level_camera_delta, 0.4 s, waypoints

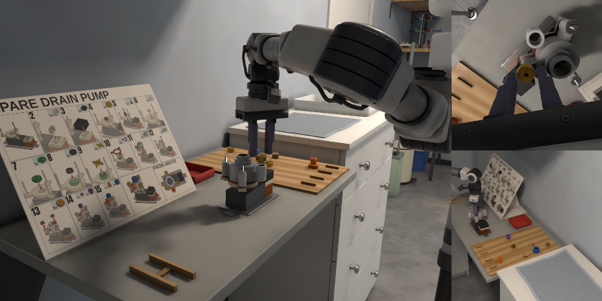R 82 230 882, 0 100 0, -91 0 -41, 28. Base. Camera 363, 0 26 97, 100 -1 0

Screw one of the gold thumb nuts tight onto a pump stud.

R500500500499387501500
